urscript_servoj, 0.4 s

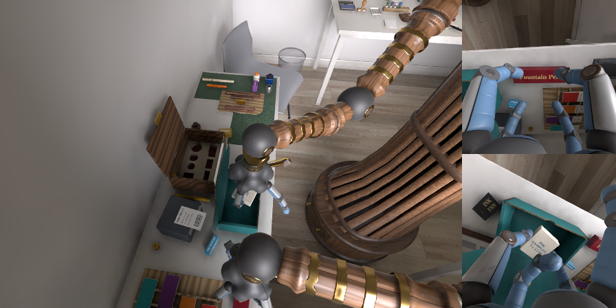R joints -33 48 9 63 -10 -107 -29, 770 120 103, 6 -2 -100, 61 79 2, 52, tips 0 -32 186, 139 0 161, 0 40 181, 26 0 114. L joints 45 77 -95 71 78 -77 -38, 821 369 91, 6 -3 -100, -42 91 -5, 94, tips 0 57 179, 57 0 179, 0 -57 179, -56 0 179. Torso joints 376. Base. Camera 859 462 831, -7 -57 -82, -99 15 -2
servoj([-0.5772, 0.8341, 0.1498, 1.0993, -0.1677, -1.8699, -0.4976]) # right
rq_move(188) # right
set_thumb([0.000, -0.032, 0.186]) # right
set_index([0.139, 0.000, 0.161]) # right
set_middle([0.000, 0.040, 0.181]) # right
set_ring([0.026, 0.000, 0.114]) # right
servoj([0.7892, 1.3399, -1.6521, 1.2310, 1.3696, -1.3489, -0.6663]) # left
rq_move(133) # left
set_thumb([0.000, 0.057, 0.179]) # left
set_index([0.057, 0.000, 0.179]) # left
set_middle([0.000, -0.057, 0.179]) # left
set_ring([-0.056, 0.000, 0.179]) # left
set_torso([0.376])
set_base([0.000, 0.000, 0.0000])

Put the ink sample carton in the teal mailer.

servoj([-0.5672, 0.8124, 0.1479, 1.0041, -0.1582, -1.7516, -0.4877]) # right
rq_move(207) # right
set_thumb([0.000, -0.027, 0.184]) # right
set_index([0.140, 0.000, 0.160]) # right
set_middle([0.000, 0.035, 0.180]) # right
set_ring([0.026, 0.000, 0.113]) # right
servoj([0.7827, 1.2902, -1.6668, 1.1988, 1.3236, -1.3050, -0.6701]) # left
rq_move(132) # left
set_thumb([0.000, 0.056, 0.179]) # left
set_ring([-0.057, 0.000, 0.179]) # left
set_base([0.000, 0.000, -0.0003])
